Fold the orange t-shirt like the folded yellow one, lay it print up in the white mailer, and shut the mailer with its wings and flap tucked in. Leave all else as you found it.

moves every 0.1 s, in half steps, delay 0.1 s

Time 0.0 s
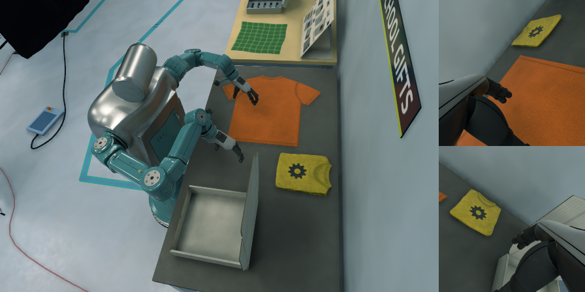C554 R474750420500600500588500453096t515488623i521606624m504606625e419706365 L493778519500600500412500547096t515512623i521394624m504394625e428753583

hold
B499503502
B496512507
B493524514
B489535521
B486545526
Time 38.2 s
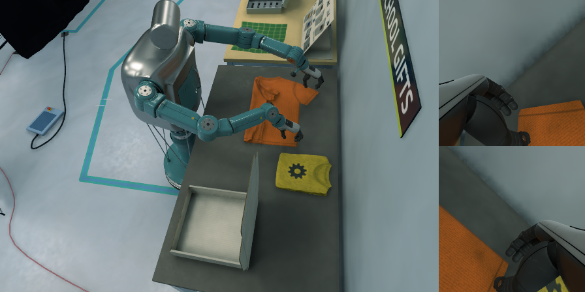C554 R546795465500600500598500478038t515520624i521573625m504573625e454738446 L585795546500600500402500520040t515481624i521426625m504426625e501738590

L502508491
R500502500500498500500
R500500500
hold
hold
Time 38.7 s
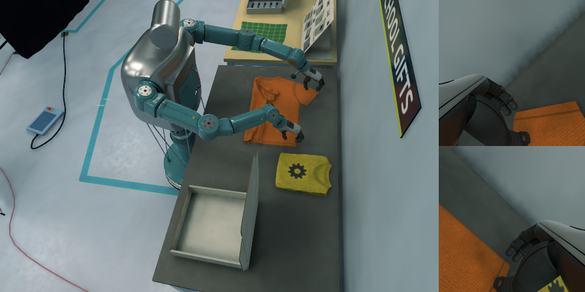C554 R547796465500600500598500479038t515520624i521573625m504573625e454739447 L586796544500600500402500522040t515481624i521426625m504426625e501738588

R500506500 L500506502
R500512500500500498500 L499512502500500498500
R502518500 L499520502
R502522500500500498500 L499524504500500498500
R502522501 L500522502
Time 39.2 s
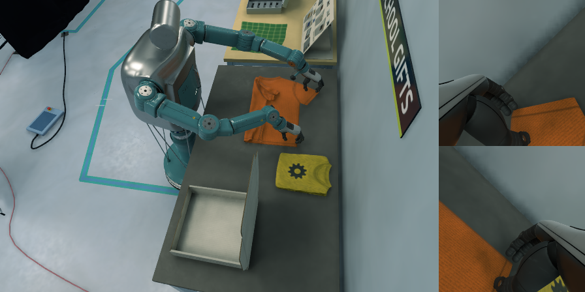C554 R547799465501600500598499479038t515520624i521573625m504573625e454740447 L586799545501600500402501522040t515481624i521426625m504426625e500740588

R502520500 L500518502
R500514502500500498500 L500514502500500498500
R500510500 L500512502
R500506500
hold
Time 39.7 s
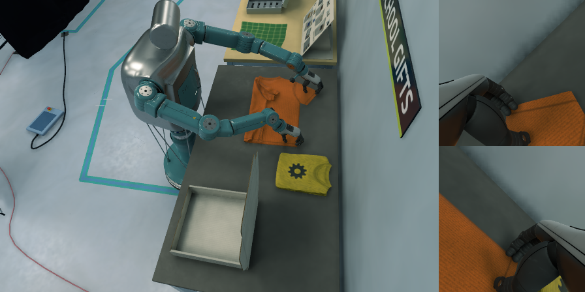C554 R547803465502600500598498479038t515520624i521573625m504573625e454742449 L586803545502600500402502522040t515481624i521426625m504426625e500742588

hold
L500502500
Rt500502500i500498500m500498500 Lt500498500i500503500m500502500
R498504500t500504500i500496500m500495500 L498502500t500495500i500505500m500504500
R496504501 L494502501m500504500
R494504501t500504500i500496500m500495500 L492502502t500496500i500505500m500504500
R492504500t500504500i500496500m500495500e498496490 L494502501t500496500i500505500m500504500
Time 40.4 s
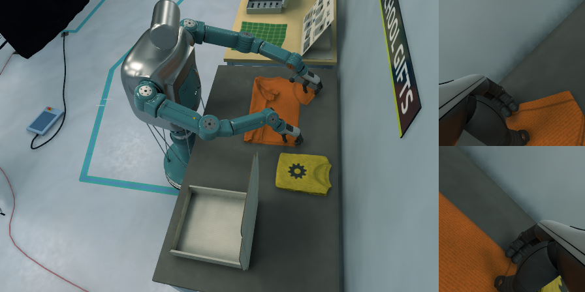C554 R547803465502600500598498479032t515523624i521570625m504569625e453742448 L585803546502600500402502522033t515477624i521430625m504429625e500742589

R492504500t500504500i500496500m500495500e498496490 L494502501t500497500i500505500m500504500
R494504500t500503500i500496500m500495500e496500491 L494502501t500497500i500505500m500504500
R494504501t500503500i500496500m500495500 L494504501t500497500i500505500m500504500
R494504501t500503500i500496500m500495500 L494502501t500497500i500505500m500504500
R492504500t500503500i500496500m500495500 L492502502t500497500i500505500m500504500
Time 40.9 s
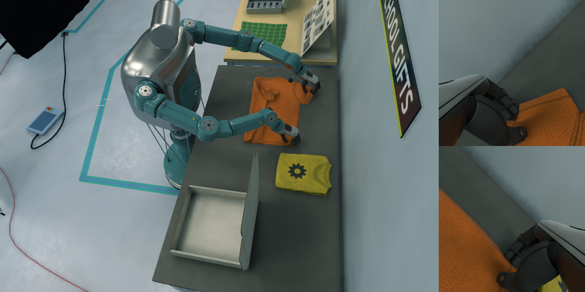C554 R545803465502600500598498479019t515529624i521563625m504562625e453742446 L583803546502600500402502522020t515472624i521438625m504435625e499743592

R492504500t500503500i500496500m500495500 L492502502t500497500i500505500m500504500
R492504500t500502501i500496500m500495500 L492502502t500497500i500506500m500504500
R494504501t500502501i500496500m500495500 L494504501t500497500i500506499m500504500
R496504501t500503501i500495500m500495500 Lt500497500i500506499m500505500
Rt500504500i500495500m500495500 Lt500497500i500505499m500505500
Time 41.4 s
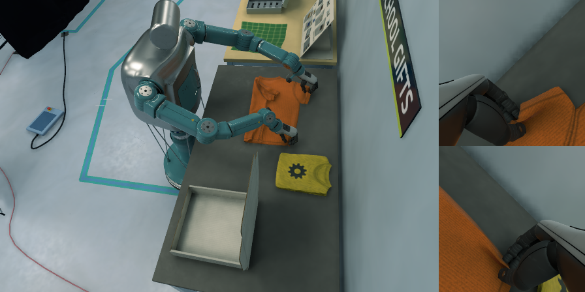C554 R543803466502600500598498479005t515535624i521557625m504554626e451742444 L581803546502600500402502522007t515466624i521447625m504442625e499743595

Rt500505500i500495500m500494500 Lt500496500i500504500m500505500
Rt500506500i500494500 L500502502i500504500m500505500
Rt500503500i500493499m500495499 Lt500495500i500505499m500505500
Rt500504499i500495499m500497499 Lt500494500m500505500
Rt501511497i499493498m501495498 Lt500496499m500501499
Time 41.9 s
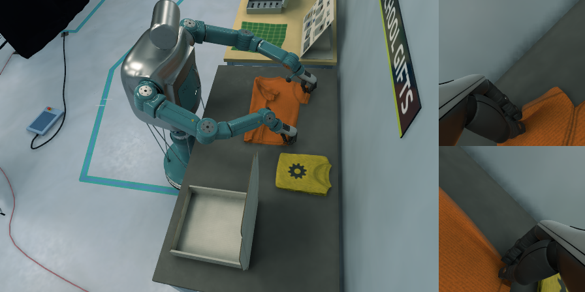C554 R543802466502600500598498479000t515536626i522553626m504550627e451742444 L581803547502600500402502522001t515465625i521450626m504449626e499743595

Rt501517495i499491497m501493497 Lt501490497i499508497m500503498
Rt501520494i498489496m501492496 Lt501485495i499511496m501505498
Lt501483494i499512495m501505498
Li498512495
hold
R498506499i500488495 L500500500
